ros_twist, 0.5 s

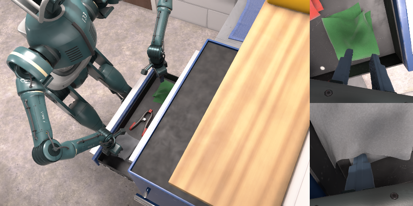R 299 -233 15, -1 -1 -100, 100 -9 0, 0. L 334 201 141, 1 0 -100, -84 54 -1, 29. Base. Camera 886 -516 1417, -34 38 -86, 86 49 -12

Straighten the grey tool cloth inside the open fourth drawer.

right_twist: {linear: {x: -0.018, y: 0.003, z: 0.000}, angular: {x: 0.00, y: 0.00, z: 0.00}}
right_gripper: {position: 0.000}
left_twist: {linear: {x: 0.000, y: 0.000, z: 0.000}, angular: {x: 0.00, y: 0.00, z: 0.00}}
left_gripper: {position: 0.029}
cmd_vel: {linear: {x: 0.000, y: 0.000}, angular: {z: 0.000}}
